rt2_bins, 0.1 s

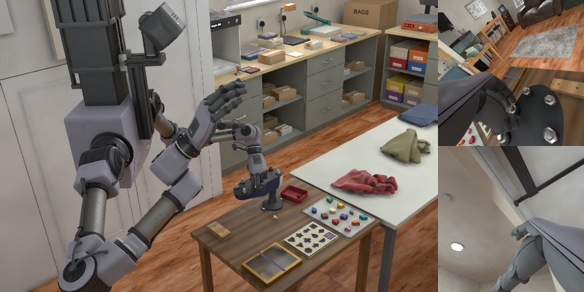R 429 -272 830, 91 40 9, 0 -23 97, 96, tips 15 -12 123, 26 105 124, 5 106 125, -16 106 122, -40 102 103. L 418 379 191, -1 1 -100, -22 98 1, 26, tips 15 -25 124, 22 -67 125, 5 -66 125, -11 -40 61, -27 -38 56. Base. Camera 514 -1243 1232, -13 88 -46, 99 11 -7

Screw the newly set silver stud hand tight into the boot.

0 128 128 128 128 128 128 0 128 128 128 128 128 128 128 128 128 128 128 128 128 128 128 128 128 128 128 127 172 189 128 127 128 128 128 128 128 128 128 128 128 128 128 128 128 128 128 128
